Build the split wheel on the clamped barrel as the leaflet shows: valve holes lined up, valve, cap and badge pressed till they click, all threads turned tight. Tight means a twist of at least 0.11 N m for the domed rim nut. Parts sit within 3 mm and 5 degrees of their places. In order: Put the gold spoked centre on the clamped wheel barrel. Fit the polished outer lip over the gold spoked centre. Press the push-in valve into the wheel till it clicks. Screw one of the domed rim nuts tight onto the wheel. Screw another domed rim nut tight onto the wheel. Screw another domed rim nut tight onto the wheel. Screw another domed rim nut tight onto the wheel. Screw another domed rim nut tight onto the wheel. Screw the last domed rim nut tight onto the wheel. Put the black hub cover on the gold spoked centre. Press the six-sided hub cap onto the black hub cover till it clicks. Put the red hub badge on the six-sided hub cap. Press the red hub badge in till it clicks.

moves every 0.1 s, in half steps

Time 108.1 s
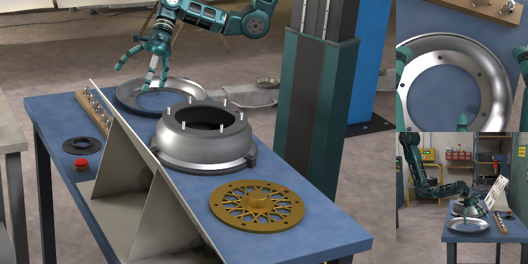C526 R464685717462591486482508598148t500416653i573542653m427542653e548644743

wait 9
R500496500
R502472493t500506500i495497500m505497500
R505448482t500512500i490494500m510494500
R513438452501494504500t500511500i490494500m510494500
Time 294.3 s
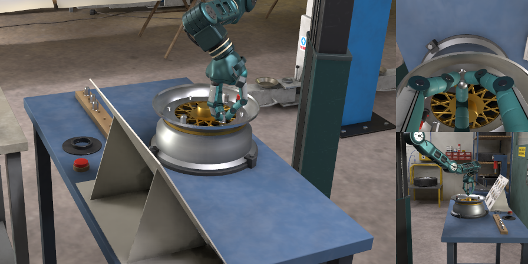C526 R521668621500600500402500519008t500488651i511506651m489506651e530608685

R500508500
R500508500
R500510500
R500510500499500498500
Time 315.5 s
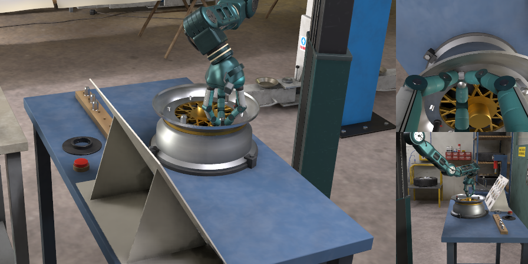C526 R520671621500600500415500553011t500486651i511506651m487507651e532615691

R501500502500626500500t500529480i467481469m535480468
R502498499500626500500i468481470m534480469
R502496499498610501500t500519489i477487483m524486483
R502488499498564501500t500504498i494497497m506496497
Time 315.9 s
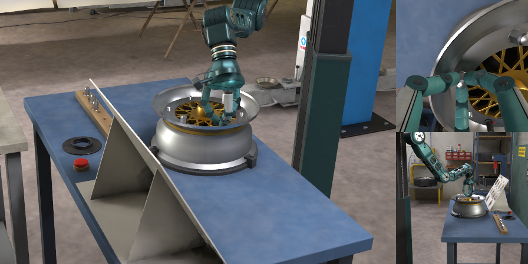C526 R520671621501600501484499599008t500488650i510506650m489507651e540626699

R502482499498508501500t500499500i501500500m499500500
R501482498499446502500t500499500i501501500m499501500
R500486500499402502500t500498500i501500499m499501499
R498496501500382500500i501501500m498501500
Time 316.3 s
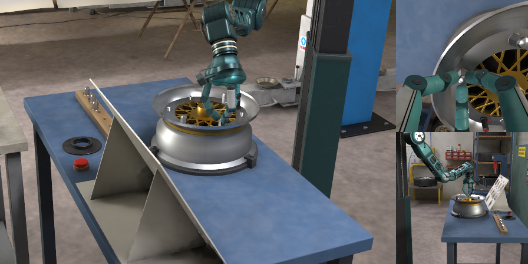C526 R521669621500600500459500591012t500486651i512507650m487507651e537624697

R498502501499378498500t500501502i500500502m501499502
R498510499499382498500
R499516498499400498500
R500512500500476500500t500505497i494497497m507496496
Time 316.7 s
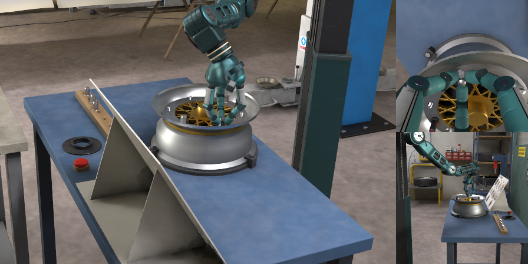C526 R520670621500600500406500533013t500486653i512507652m486508654e530611687

R501506502500562500500t500506496i493496495m509495494
R501504502500612500500t500508496i491495495m512493493
R501502502500624500500t500509497i491495496m512493494
R501500502500626500500t500510496i490494495m513493493
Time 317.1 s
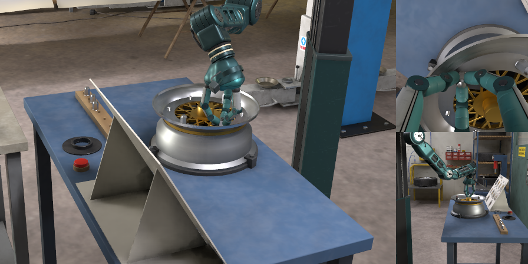C526 R520671621500600500441500581010t500487652i511506651m488507652e535621695

R502500499500620500500i489494494m514492493
R502500499498582501500t500511495i488493493m515492492
R502500499498536501500t500512494i486492492m516491491
Ri485492492m517490490
